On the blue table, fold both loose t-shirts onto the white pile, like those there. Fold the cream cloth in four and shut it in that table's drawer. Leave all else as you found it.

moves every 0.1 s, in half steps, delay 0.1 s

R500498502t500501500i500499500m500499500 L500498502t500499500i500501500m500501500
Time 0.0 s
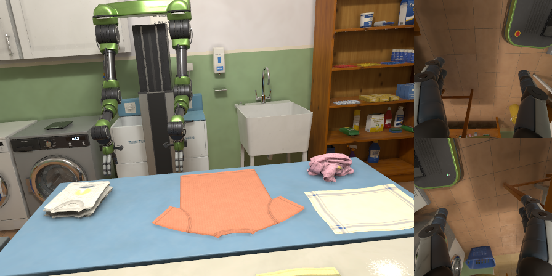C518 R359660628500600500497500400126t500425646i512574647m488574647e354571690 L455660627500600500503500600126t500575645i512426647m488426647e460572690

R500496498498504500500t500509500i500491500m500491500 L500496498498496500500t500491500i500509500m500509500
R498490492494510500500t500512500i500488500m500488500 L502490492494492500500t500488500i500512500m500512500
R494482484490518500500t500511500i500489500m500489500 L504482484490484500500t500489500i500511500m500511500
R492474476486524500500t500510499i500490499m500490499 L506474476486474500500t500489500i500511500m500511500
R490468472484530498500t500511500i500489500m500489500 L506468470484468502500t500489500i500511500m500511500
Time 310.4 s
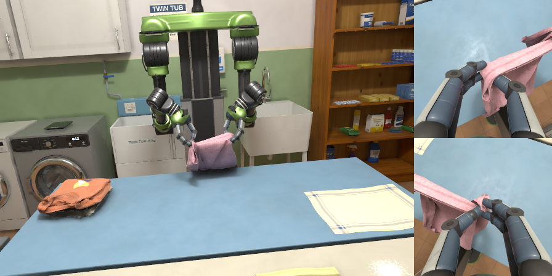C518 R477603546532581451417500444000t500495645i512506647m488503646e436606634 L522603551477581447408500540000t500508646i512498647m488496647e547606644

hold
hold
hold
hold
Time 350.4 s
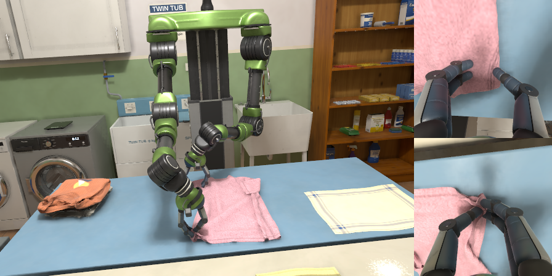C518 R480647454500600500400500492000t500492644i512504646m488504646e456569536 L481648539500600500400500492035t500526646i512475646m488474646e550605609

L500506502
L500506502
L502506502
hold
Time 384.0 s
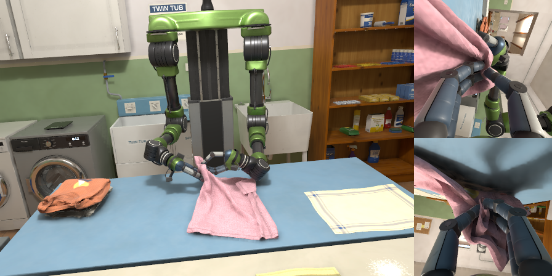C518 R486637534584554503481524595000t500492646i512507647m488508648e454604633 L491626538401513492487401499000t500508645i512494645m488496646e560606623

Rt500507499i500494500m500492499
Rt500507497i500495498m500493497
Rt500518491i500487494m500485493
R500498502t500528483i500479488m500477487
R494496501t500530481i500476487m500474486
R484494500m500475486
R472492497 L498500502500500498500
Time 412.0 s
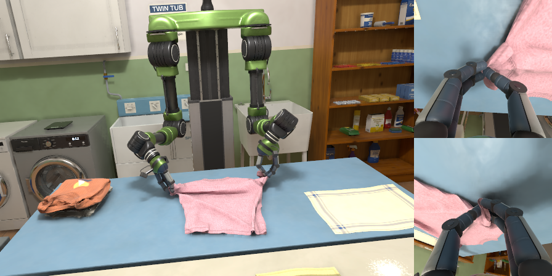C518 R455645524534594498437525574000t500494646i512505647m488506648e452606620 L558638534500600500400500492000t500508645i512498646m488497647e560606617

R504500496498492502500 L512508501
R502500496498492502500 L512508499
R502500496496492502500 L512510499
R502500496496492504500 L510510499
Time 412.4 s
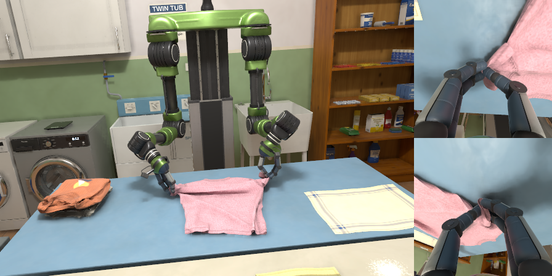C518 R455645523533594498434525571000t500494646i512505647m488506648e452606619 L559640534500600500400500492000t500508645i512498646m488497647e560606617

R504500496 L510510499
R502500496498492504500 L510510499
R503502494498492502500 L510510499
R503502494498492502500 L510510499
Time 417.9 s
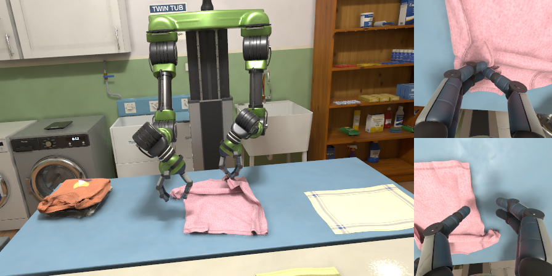C518 R467630478500600500400500500045t500468645i512531646m488530647e450592562 L516635527500600500400500492000t500508645i512498645m488497647e556606608

R544516446498490500500 L462542500499500512500
R539516452498492500500 L468542501499500512500
R532516461498492500500 L476536500499500510500
R525512470 L482528500499500508500
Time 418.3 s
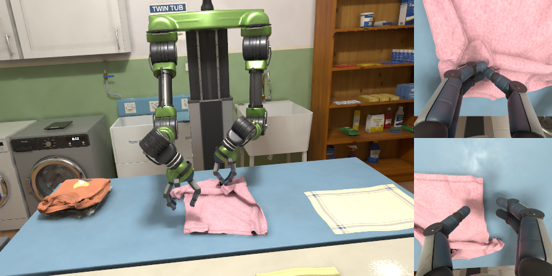C518 R473633470500600500400500494045t500468645i512531646m488530647e452587554 L510642526494600499401494492000t500508645i512498645m488497647e556606609

R520508480500496500500 L488520501499500506500
R511506489 L492512501
hold
R502500500 L500502502
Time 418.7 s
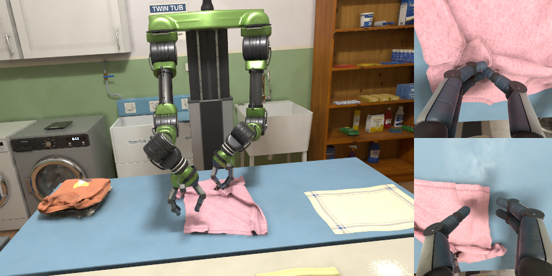C518 R476634466500600500400500492045t500468645i512531646m488530647e453584551 L508645526491600499401491492000t500508645i512498645m488497647e556606610

hold
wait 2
Lt500475485
Lt500483490i500509494m500512492
Lt500500498i500494499m500496498
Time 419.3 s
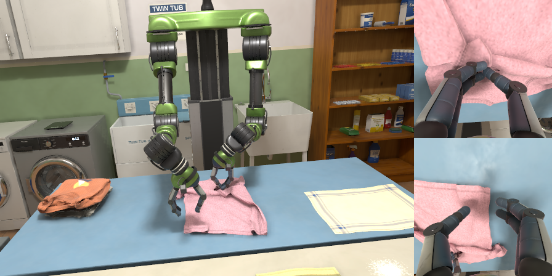C518 R477634466500600500400500492045t500468645i512531646m488530647e453584551 L508645526490600499401490492000t500508645i512498645m488496647e556606610

Lt500512501i500485501m500485500
Lt500515502i500482502m500484501
Lt500514502i500484502m500485501
Lt500506501i500492501m500493501
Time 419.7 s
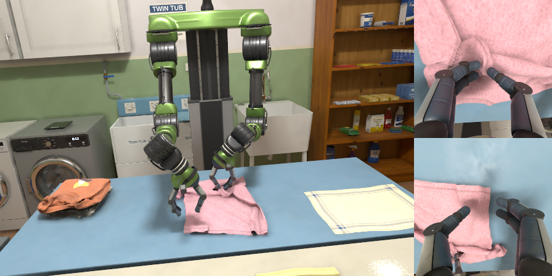C518 R477634466500600500400500492045t500468645i512531646m488530647e453584551 L508645526490600499401490492021t500520646i512482647m488482647e556606610

Lt500501500m500498500
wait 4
Rm500499500 L500496502
R502502502t500509500i500491500m500491500 L500484502
R504506502t500503500i500498500m500498500 L500466500
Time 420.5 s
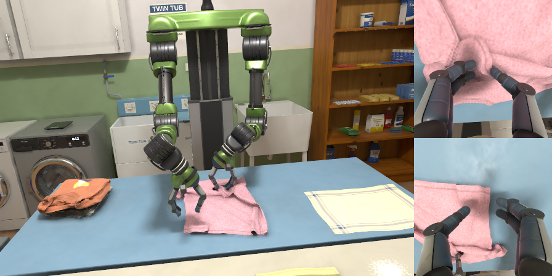C518 R477634466500600500400500492042t500470645i512529646m488529647e453584551 L508645526490600499401490492025t500521646i512480647m488479647e556606610

R506512505498498500500t500512497i500491498m500491498 L503444492498500500500
R506516505t500504500i500495500m500495500 L506430482
R508514505i500496500 L516432463498500496500
R508512505t500501502i500497501m500497501 L526442446497500494500
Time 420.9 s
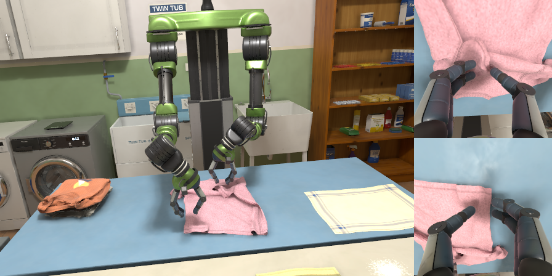C518 R478637466500600499400500491027t500477645i512522646m488521646e454585551 L509634522491600498401491492025t500521646i512480647m488479647e555605606

R506508505t500505499i500496499m500496499 L535456431497500492500
R504506504t500516494i500488496m500488496 L542466424497500492500
R504502504t500503499i500498499m500497499 L546474420
R504502504t500496501i500502501m500503501 L548480420497500494500
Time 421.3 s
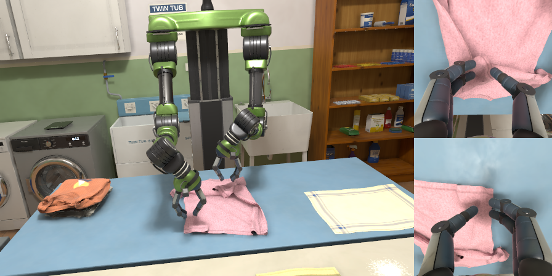C518 R478638467500600499400500491010t500487642i512515644m488514644e454585552 L515629512495600497400495492025t500521646i512480647m488479647e553603595

R504502504t500491504 L549484419497500494500
R504502502t500495502i500503502 L547486418497498494500
R504502502 L545488418497498494500
R502504502 L545492416497500494500
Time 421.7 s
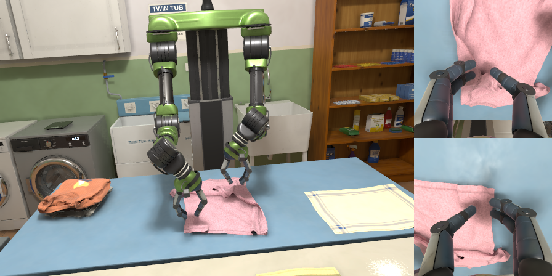C518 R479639467500600499400500491024t500479645i512520647m488520646e454585552 L522627498498600495400498491025t500521646i512480647m488479647e554599584

R502504504 L543496416494500495500
R502506504 L541502416492500497500
R504506504 L539508416490500497500
R504508504 L539514416490500499500
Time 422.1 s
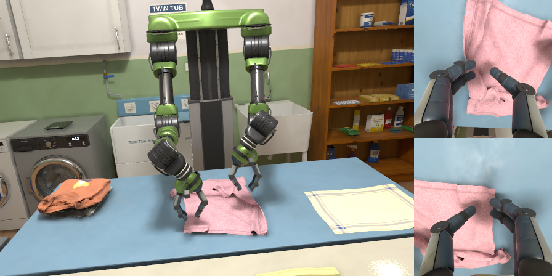C518 R479640467500600499400500491024t500479645i512520647m488520646e454585552 L529627484500600493400499491025t500521646i512480647m488479647e555594574

R502508504 L537520417490500499500
R502508504 L534524419490500499500
R500508504 L529524429490500499500
R500506504 L524520440492500499500
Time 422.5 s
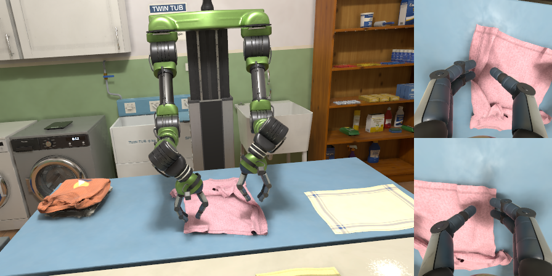C518 R479642467500600499400500491024t500479645i512520647m488520646e454586553 L534631471501599488400500492025t500521646i512480647m488479647e556588565

R500504504 L519516456492500499500
L513512467
L508508483
R502500502
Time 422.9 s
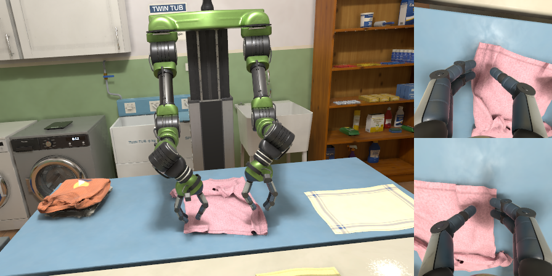C518 R479642467500600499400500491024t500479645i512520647m488520646e454586553 L537634464501599485400500492025t500521646i512480647m488479647e557585561

hold
hold
R500498502
L500498502
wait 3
L498498502
hold
hold
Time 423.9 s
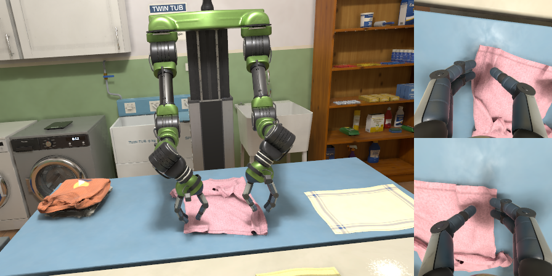C518 R479643467500600499400500491024t500479645i512520647m488520646e454586553 L537634464501599485400500492025t500521646i512480647m488479647e557585560

L500498502
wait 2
L504504500t500497499i500502499m500502499
R498500504 L506510499t500489496i500509497m500508497
R498502504 L511520495t500497499i500503499m500502499
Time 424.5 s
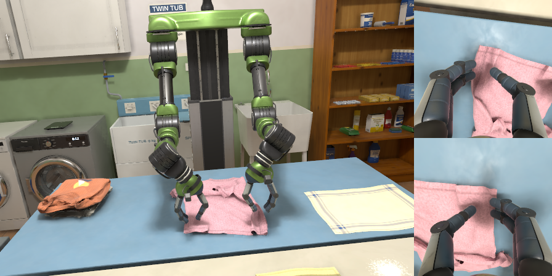C518 R479643467500600499400500491024t500479645i512520647m488520646e454586553 L537635463501599485400500492020t500518645i512482646m488481646e557585560

R496506504 L513528493t500489496i500509498m500508498
R496510502502502500500 L513534491t500502502i500499502m500499502
R496514502 L511538493t500497500i500502500m500502500
R496516502 L509538493500500498500t500491497i500508498m500508498
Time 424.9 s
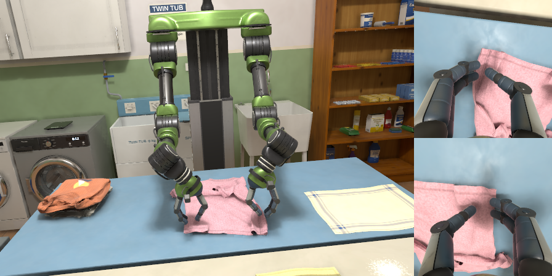C518 R478644467500600500400500492024t500479645i512520647m488520646e454586552 L539640462501599485400500492011t500514644i512486646m488485646e558583559

R498518504 L505538494t500503502i500498501m500499501
R498518504 L502534496t500506502
R500518504 L500530500i500494502
R500514502 L500522502
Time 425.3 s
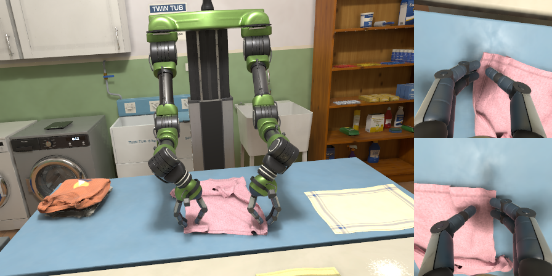C518 R478647468500600501400500492024t500479645i512520647m488520646e454586552 L540646461502599485400501492014t500516645i512485647m488485646e558582557

R500510502 L500516502
hold
hold
hold
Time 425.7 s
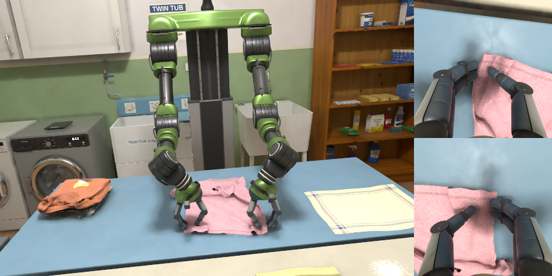C518 R478649467500600500400500492024t500479645i512520647m488520646e454585552 L540648461502599485400501492016t500517645i512484647m488484647e558582557

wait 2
R500500502 L502500502
R500504502 L502502502
R500506502 L502504502
R500506502 L500506502
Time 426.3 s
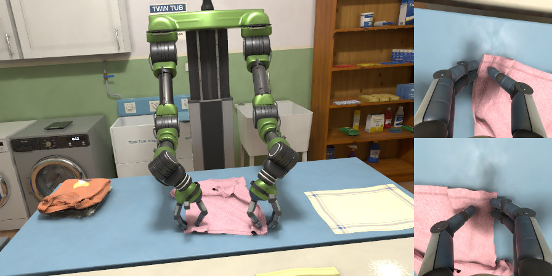C518 R478650467500600500400500492024t500479645i512520647m488520646e454585552 L540649460502599485400501492016t500517645i512484647m488484647e558581557

R500506502 L500506502
R500508502 L500506502
R500508502 L500506500
R500510502 L500506500
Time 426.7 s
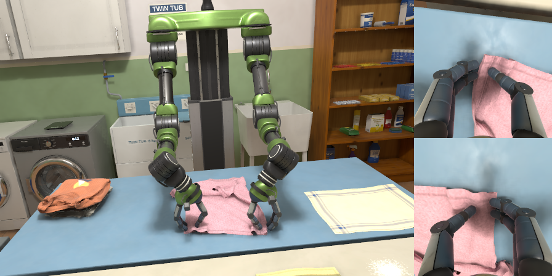C518 R478650467500600500400500492023t500479645i512519646m488520646e454585552 L540650460502599485400501492016t500517645i512484647m488484647e558581556

R500508502i500501500 L500506500
R500506502 L500508500
Rt500499501m500500501
hold
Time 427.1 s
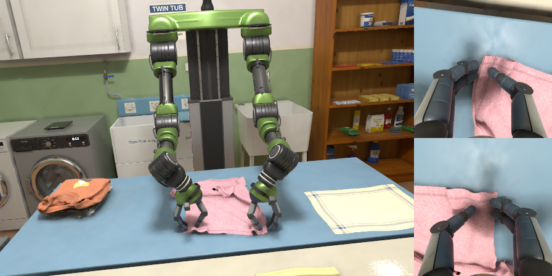C518 R478650467500600500400500492023t500479645i512520646m488520646e454585552 L540650460502599485400501492016t500517645i512484647m488485646e558580555

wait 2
Rt500504500i500497500m500496500 Lt500497501i500504500m500503501
R504506502t500505500i500496500m500495500 L502506502t500496501i500505500m500504501
R508506503t500505500m500495500 L504506502t500495500i500505500
R510506505t500505500i500496500m500495500 L506506505t500494500i500505500m500505500
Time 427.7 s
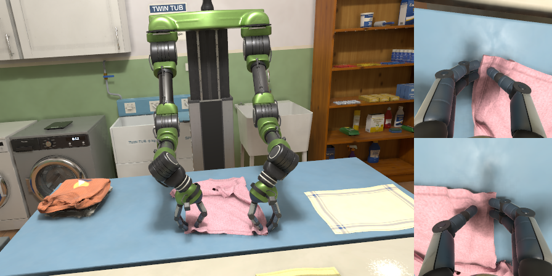C518 R478650467500600500400500492016t500483645i512517646m488516647e454585551 L540650460502599485400501492009t500514646i512488647m488487647e558580555

R512506505t500505500i500496500m500495500 L508506505t500494500i500505500m500505500
R512506505t500505500i500496500m500495500 L508506505t500495500i500505500m500505500
R512506505t500504500i500496500m500495500 L508506505t500494500i500506500m500505500
Rt500504500i500496500m500495500 Lt500494500i500506500m500505500
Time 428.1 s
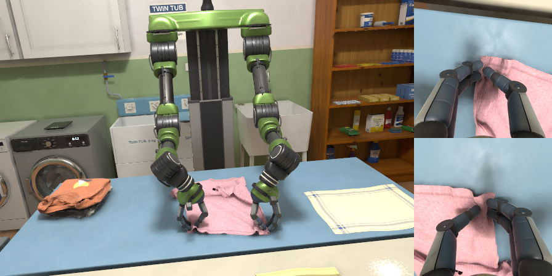C518 R480650467500600500400500492007t500489645i512514646m488512647e455585552 L541650460502599485400501492000t500508646i512493647m488492646e559580555

Rt500504500i500496500m500495500 Li500506499m500505500
Rt500505500i500495500m500494500 Lt500499499i500506499m500505500
Rt500505500i500495500m500499500 Lm500506500
Rt500500499i500494500 Lm500507499
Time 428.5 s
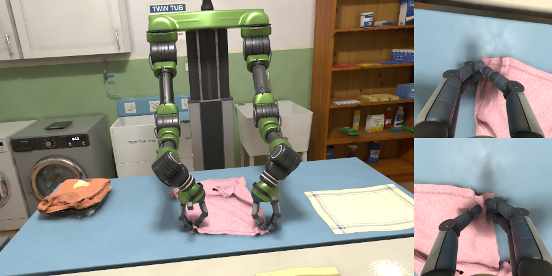C518 R481650467500600500400500492003t500491646i512512647m488511648e455585552 L542650460502599485400501492000t500509647i512495648m488494647e559580555

Rt500500499i500493499m500500499 L500506504t500490496i500507496m500505497
Ri500493499 Lt500480490i500514492m500512493
Rt500507498i500495498m500494498 Lt500471483i500521488m500518489
Rt500518492i500488494m500486494 Lt500470482i500523487m500520489
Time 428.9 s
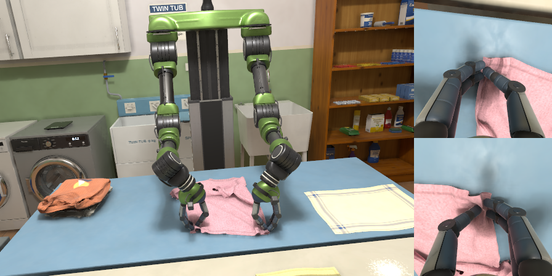C518 R481650467500600500400500492003t500489646i512508647m488511647e455585552 L541650460502599485400501492000t500507646i512496647m488497646e559580555

Rt500526486i500481490m500479491
Rt500527483i500479488m500478489
Rt500526484i500479489m500479490
Rm500480490
hold
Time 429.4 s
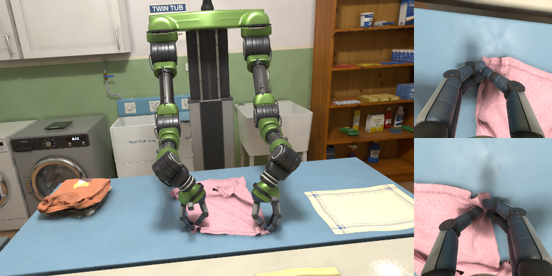C518 R481650467500600500400500492000t500493644i512508646m488508646e455585552 L541650460502599485400500492000t500506646i512496647m488498645e559581556

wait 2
R500500502498500500500 L502498504
R500494500 L504492504498500500500
R500484498494500499500 L508482503496500500500
R501474494492500499500 L512472501494500501500t500477487i500519490m500513493
R501470488488498499500 L518468500494500501500t500483491i500514493m500508496
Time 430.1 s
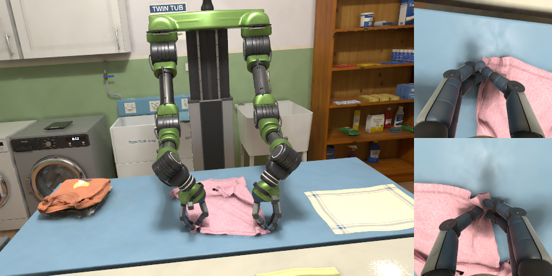C518 R481649467500600498400500492000t500493644i512508646m488508646e455586553 L542649460502599484400500492000t500506646i512496647m488498645e559582557

R502470484486498499500 L522470498492500499500t500486493i500512494m500506497
R502474478486500499500 L526476497492498499500
R503480472486500499500 L531480493
R503484468486500499500 L531484491494500499500
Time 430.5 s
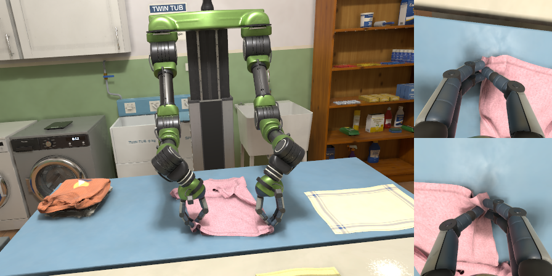C518 R481644463501600490400500491000t500493644i512508646m488508646e455586553 L546644459502598479400500491000t500506646i512495647m488498645e561584559

R503488468486500501500 L531486491494500499500
R505490466486500501500 L531490491494500499500
R505492468486500499500 L529492491494500499500
R505496466486500499500 L527498489
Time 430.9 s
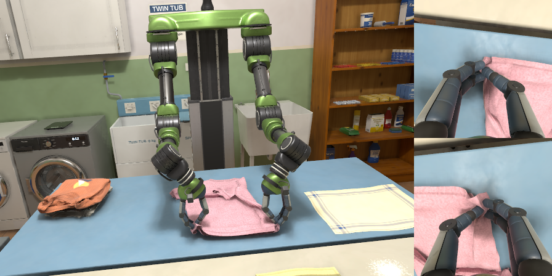C518 R482643458501599484400500491000t500493644i512508646m488508646e455585552 L551643457502597477400500491000t500506646i512495647m488498645e563583559

R505504468488500499500 L523502490
R505508472490500499500 L519508492
R504510478492500499500 L513510493
R503508486 L508510497
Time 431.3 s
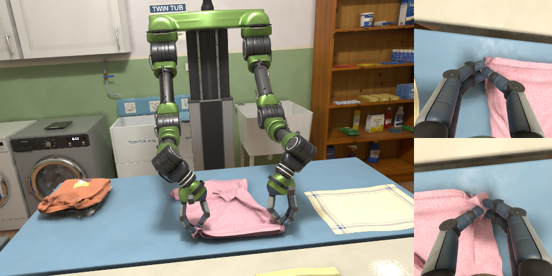C518 R483644453502597478400500491000t500493644i512507646m488508646e455583550 L554643455502597476400500491000t500506646i512495647m488498645e564582557

R503508492496500500500 L506506499i500512494
R500504496 L504504500
hold
hold
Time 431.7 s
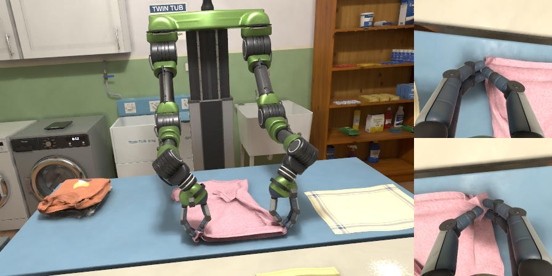C518 R483645451502597476400500491000t500493644i512507646m488508646e456582549 L555645455502597476400500491000t500506646i512495647m488498645e565581556

L500498502
R500498502
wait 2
L498490502
L496482504
L492472503
